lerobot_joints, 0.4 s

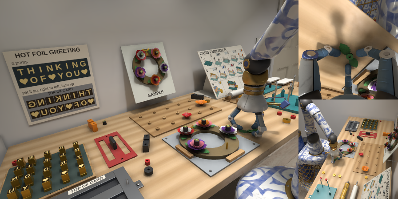R joints 38 0 15 140 0 41 -113, 309 -107 0, -1 0 -100, -1 100 0, 42, tips 0 -29 133, 25 14 132, -25 14 132. Torso joints 427. Base. Camera 6 460 344, 83 -45 -32, -50 -86 -9
{"j1.pos": 38.4, "j2.pos": -0.2, "j3.pos": 15.3, "j4.pos": 139.9, "j5.pos": -0.5, "j6.pos": 40.7, "j7.pos": -113.2, "grip.pos": 30, "thumb_x.pos": 0.0, "thumb_y.pos": -29.2, "thumb_z.pos": 132.6, "index_x.pos": 25.2, "index_y.pos": 14.2, "index_z.pos": 132.5, "middle_x.pos": -25.4, "middle_y.pos": 14.4, "middle_z.pos": 132.2, "t1.pos": 427.0, "forward.pos": 0.0, "left.pos": 0.0, "turn_left.pos": 0.0}

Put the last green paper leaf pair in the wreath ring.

{"j1.pos": 38.4, "j2.pos": -0.1, "j3.pos": 15.3, "j4.pos": 140.0, "j5.pos": -0.6, "j6.pos": 40.4, "j7.pos": -113.2, "grip.pos": 23, "thumb_x.pos": 0.0, "thumb_y.pos": -23.7, "thumb_z.pos": 132.6, "index_x.pos": 21.7, "index_y.pos": 12.2, "index_z.pos": 132.3, "middle_x.pos": -21.9, "middle_y.pos": 12.9, "middle_z.pos": 132.1, "t1.pos": 426.9, "forward.pos": 0.0, "left.pos": 0.0, "turn_left.pos": 0.0}
